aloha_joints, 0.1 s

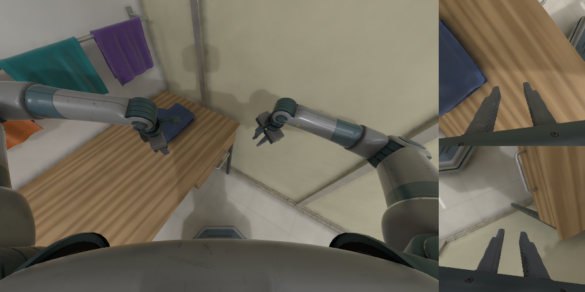R joints 57 44 -69 116 -122 85 -51, 581 -192 890, 24 12 -96, 86 43 26, 30. L joints 93 48 -109 133 65 -83 25, 498 245 951, 23 11 -97, -87 -42 -26, 45. Torso joints 767. Base. Head 0 54. Camera 128 0 1482, 58 0 -82, 0 -100 0
[1.618, 0.843, -1.899, 2.327, 1.141, -1.442, 0.430, 0.35, 0.996, 0.776, -1.210, 2.024, -2.130, 1.476, -0.889, 0.23, 0.767, 0.000, 0.000, 0.000, 0.001, 0.951]

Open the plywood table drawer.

[1.618, 0.842, -1.899, 2.327, 1.142, -1.442, 0.430, 0.35, 0.926, 0.777, -1.236, 2.041, -2.214, 1.345, -0.975, 0.23, 0.767, 0.000, 0.000, 0.000, 0.001, 0.950]
